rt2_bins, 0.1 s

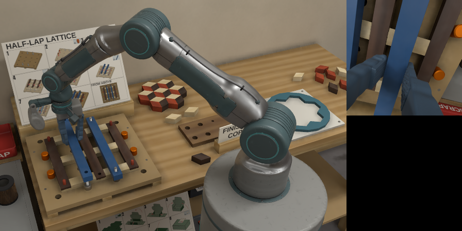R 524 444 98, -1 1 -100, 0 100 1, 29. Base. Camera -655 604 1077, 72 -34 -60, -41 -91 2

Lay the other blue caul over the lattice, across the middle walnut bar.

0 128 128 126 127 128 128 254 128 128 128
